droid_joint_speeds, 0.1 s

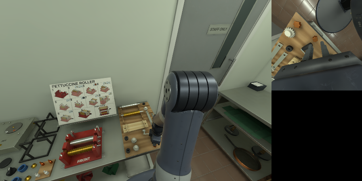R joints 17 25 126 1 30 100, 313 -76 76, 0 1 -100, -89 46 0, 28. Torso joints 568. Base. Camera 25 131 749, 78 -20 -59, -25 -97 0

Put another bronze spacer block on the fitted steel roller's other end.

[0.10, 0.21, -0.02, -0.02, -0.17, 0.09, 0.75, 0.000, 0.000, 0.000, 0.00]
